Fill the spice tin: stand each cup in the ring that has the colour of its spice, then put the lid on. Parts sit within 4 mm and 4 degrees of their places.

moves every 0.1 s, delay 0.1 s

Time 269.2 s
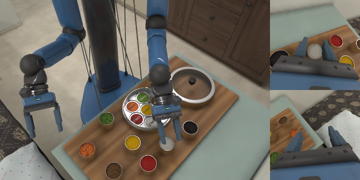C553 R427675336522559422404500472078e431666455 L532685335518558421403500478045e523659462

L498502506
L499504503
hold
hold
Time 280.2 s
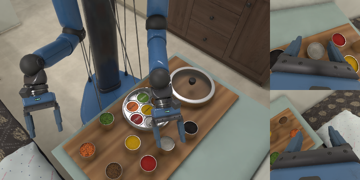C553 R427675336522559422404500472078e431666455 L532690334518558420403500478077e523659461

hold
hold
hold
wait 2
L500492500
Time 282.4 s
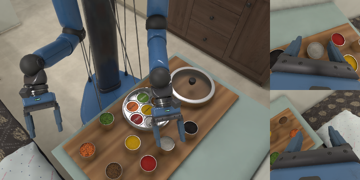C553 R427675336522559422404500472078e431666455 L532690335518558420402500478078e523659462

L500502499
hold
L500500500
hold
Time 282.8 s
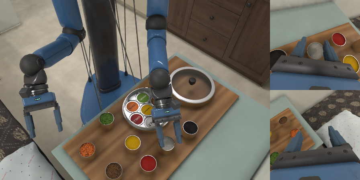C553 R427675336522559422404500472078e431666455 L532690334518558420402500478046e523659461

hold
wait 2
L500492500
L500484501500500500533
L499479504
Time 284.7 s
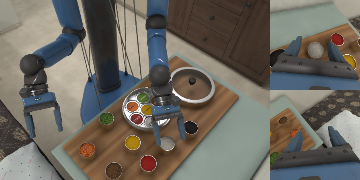C553 R427675336522559422404500472078e431666455 L532689335518558420402500478078e523659462

L500503498
L500502500
L500501500
hold
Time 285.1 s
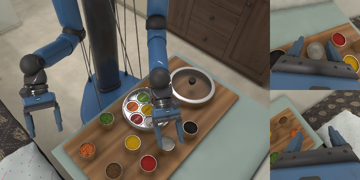C553 R427675336522559422404500472078e431666455 L532690334518558420402500478060e523659461

hold
hold
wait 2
L500492501
L500484501500500500533
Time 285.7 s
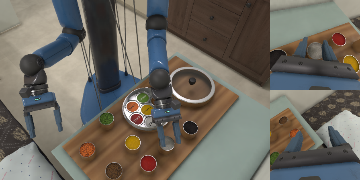C553 R427675336522559422404500472078e431666455 L532690334518558420402500478045e523659461

L499479504
L499478507
L498489508
L499501506
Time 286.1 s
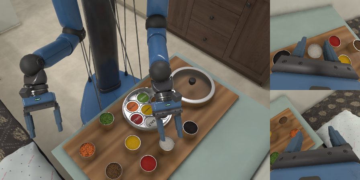C553 R427675336522559422404500472078e431666455 L531682337518558420402500478059e523659462

L500504503
L500502501
hold
hold
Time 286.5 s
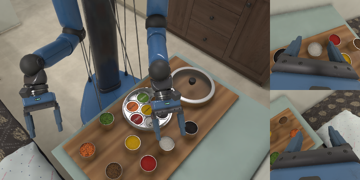C553 R427675336522559422404500472078e431666455 L531683338518558420402500478078e523660464

L501506498
L501512495
L501514493
L501512494
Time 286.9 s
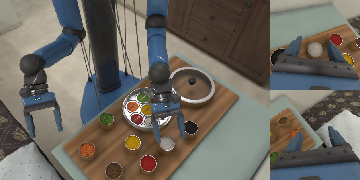C553 R427675336522559422404500472078e431666455 L531687336518558420402500478078e523659463

L501509496
L501506498500500500467
L500503499
L500502499
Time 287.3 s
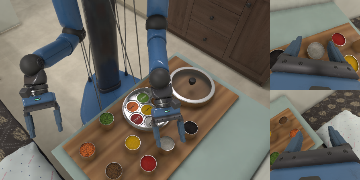C553 R427675336522559422404500472078e431666455 L532690335518558420402501478078e523659461

hold
hold
hold
hold
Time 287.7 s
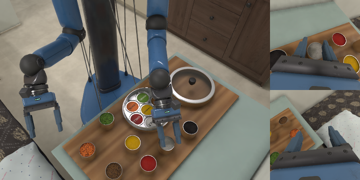C553 R427675336522559422404500472078e431666455 L532691334518558420402500478045e523659461

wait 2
L500492501
L500484501500500500533
L499479504
L498478507
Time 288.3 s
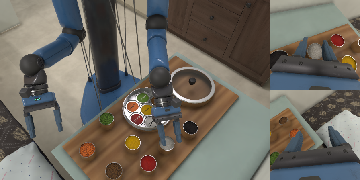C553 R427675336522559422404500472078e431666455 L532687335518558420402500478045e523659461

L498489508
L499501507
hold
hold
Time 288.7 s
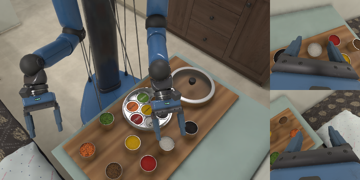C553 R427675336522559422404500472078e431666455 L531682338518558420402500478078e523660464

L500501500
hold
hold
hold
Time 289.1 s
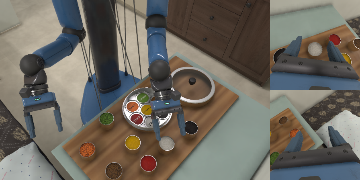C553 R427675336522559422404500472078e431666455 L531683338518558420402500478078e523660464

L501506497
L501512494
L501514494
L501512495
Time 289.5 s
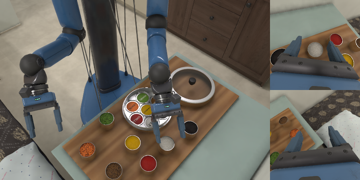C553 R427675336522559422404500472078e431666455 L531687336518558420402500478078e523659463

L501509496
L501506497500500500467
hold
L500502499
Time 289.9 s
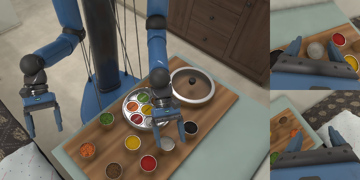C553 R427675336522559422404500472078e431666455 L532690335518558420402501478078e523659461

hold
hold
hold
hold
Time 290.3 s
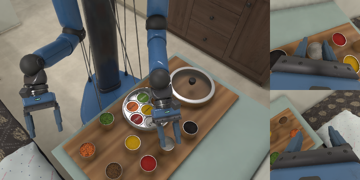C553 R427675336522559422404500472078e431666455 L532691334518558420402501478045e523659461

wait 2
L500492501
L500484501500500500533
L499478504
L498478507
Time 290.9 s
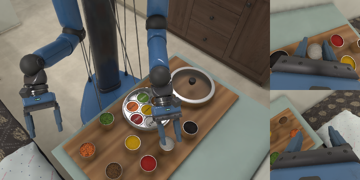C553 R427675336522559422404500472078e431666455 L532686335518558420402500478045e523659461

L498489508
L499501507
L500504504
hold
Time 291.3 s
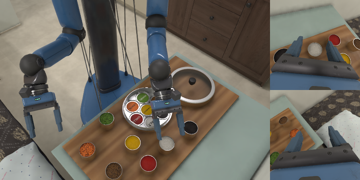C553 R427675336522559422404500472078e431666455 L531683338518558421402501478078e523660463

hold
hold
L500500500
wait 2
L501506497
L501513494
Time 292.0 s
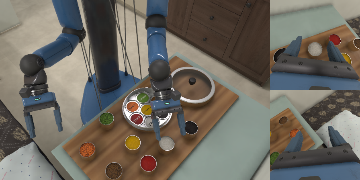C553 R427675336522559422404500472078e431666455 L531683338518558420402500478078e523660464

L501514494
L501512494
L501509496
L500506498500500501467
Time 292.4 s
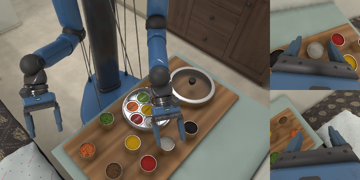C553 R427675336522559422404500472078e431666455 L532689335518558421402501478078e523659462

L500503499
L500502499500500500500
hold
hold
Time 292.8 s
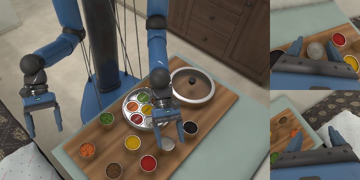C553 R427675336522559422404500472078e431666455 L532691334518558420402500478064e523659461

hold
hold
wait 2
L500492500
L500484501500500500533
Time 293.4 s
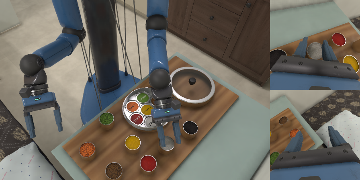C553 R427675336522559422404500472078e431666455 L532691334518558420402500478045e523659461

L499479504
L499478508
L499489508
L499501507
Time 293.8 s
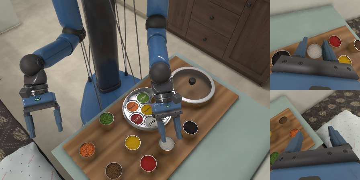C553 R427675336522559422404500472078e431666455 L532684335518558420402500478045e523659462

L499504503
hold
hold
hold
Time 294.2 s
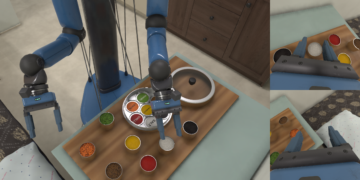C553 R427675336522559422404500472078e431666455 L531683338518558420402500478056e523660464

L500500501
hold
hold
hold
L501506497
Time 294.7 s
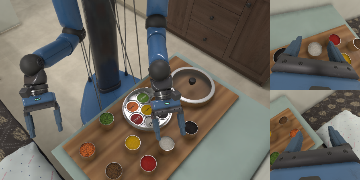C553 R427675336522559422404500472078e431666455 L531683338518558420402500478078e523660464

L501512494
L501514493
L501512494
L501509496
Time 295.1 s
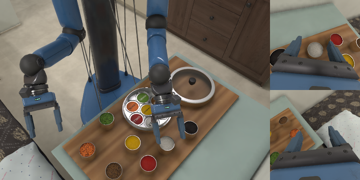C553 R427675336522559422404500472078e431666455 L531687336518558421402500478078e523659462

L501506498500500500467
L500503499
L500502499
hold
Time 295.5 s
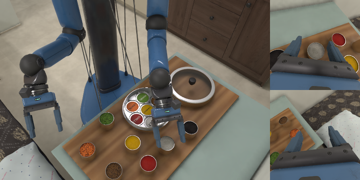C553 R427675336522559422404500472078e431666455 L532690334518558420402500478078e523659461

L500500500
hold
hold
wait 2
L500492500
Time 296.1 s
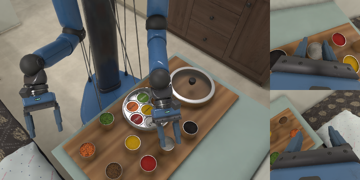C553 R427675336522559422404500472078e431666455 L532691334518558420402500478045e523659461

L500484501500500500533
L499478505
L498478508
L498489508
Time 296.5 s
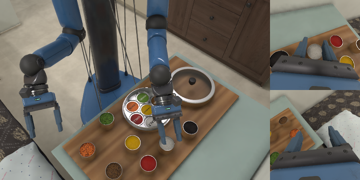C553 R427675336522559422404500472078e431666455 L532685335518558420402500478050e523659461

L499501506
L500504503
L500502501
hold
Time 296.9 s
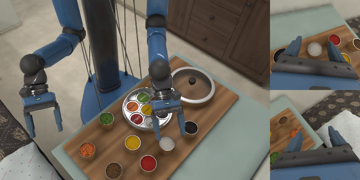C553 R427675336522559422404500472078e431666455 L531683338518558420402500478078e523660464

hold
L501506497
L501512495
L501514494
